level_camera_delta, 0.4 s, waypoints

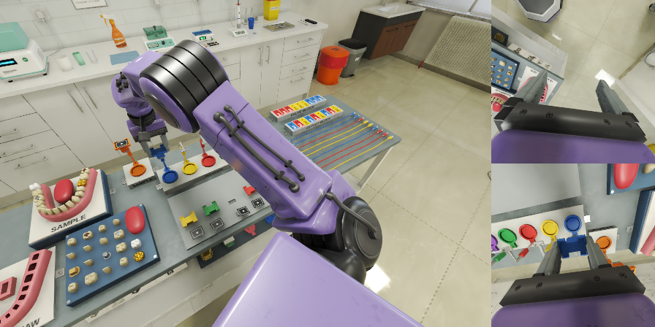R -288 477 484, -1 100 2, -86 0 -50, 48. L -533 307 -235, 0 100 0, -61 0 -80, 94. Base. Head -53 48. Camera 650, 0 75 66, 100 0 0

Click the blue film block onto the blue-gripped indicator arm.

R499506499500500499514 L500500500 B500500500
